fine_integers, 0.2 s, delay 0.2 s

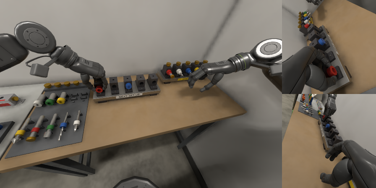R 457 -366 97, 0 27 -96, 44 86 25, 40, tips 15 19 125, 23 74 125, 6 75 125, -10 40 66, -21 39 60. L 553 61 72, 10 0 -99, -2 100 0, 14, tips 17 -27 124, 17 -66 125, 7 -45 63, -10 -43 56, -22 -42 51. Base. Head -15 31. Camera 216 -24 363, 66 -22 -72, -24 -97 7
45708,-36580,9664,-6941,-29725,-4176,4003,1527,1917,12463,2336,7378,12511,644,7460,12529,-990,4036,6615,-2141,3912,5969,55253,6070,7216,-305,30408,45,1389,1654,-2652,12421,1660,-6604,12541,686,-4477,6262,-1001,-4324,5554,-2188,-4188,5093,0,0,0,-2565,5394

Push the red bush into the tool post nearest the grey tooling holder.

45716,-36584,9651,-6940,-29719,-4178,4037,1539,1892,12464,2361,7394,12491,642,7490,12546,-916,4033,6609,-2127,3886,5938,55306,6083,7196,-343,30397,54,2218,1566,-2122,12420,1535,-7337,12542,686,-4326,6925,-1000,-4165,5962,-2140,-4080,5499,4,3,-2,-2557,5394
